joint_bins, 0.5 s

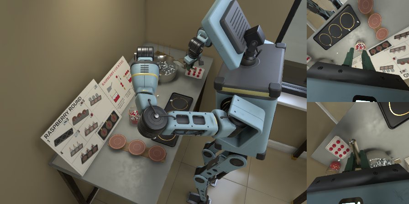R joints 113 63 -107 134 -102 87 -84, 348 -292 1009, 11 -16 -98, 42 90 -10, 15. L joints 117 39 -83 102 105 -103 20, 438 181 1187, 0 -1 -100, 71 70 0, 25. Torso joints 498. Base. Camera 81 900 1970, 27 -62 -74, -91 -42 1

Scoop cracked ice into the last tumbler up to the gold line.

135 114 142 66 184 139 33 0 128 128 128 128 128 128 128 57 128 128 128 128
